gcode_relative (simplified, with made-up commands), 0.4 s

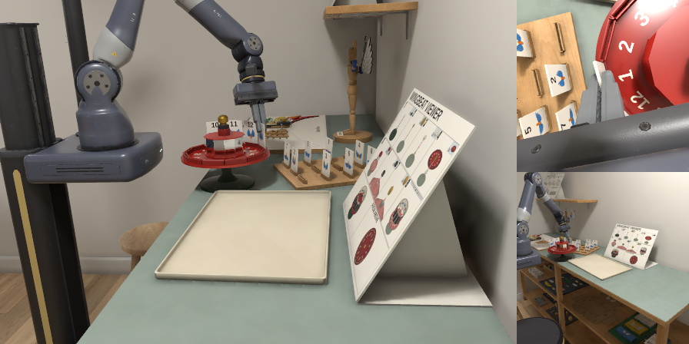R 478 38 147, 17 -37 -91, -91 -41 0, 2. Base. Camera 627 -1249 398, -12 95 -28, 99 11 -5

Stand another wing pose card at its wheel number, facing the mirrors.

G91 G1 X-2.3 Y4.7 Z0.3 A-0.2 B0.0 C3.0 S17.3
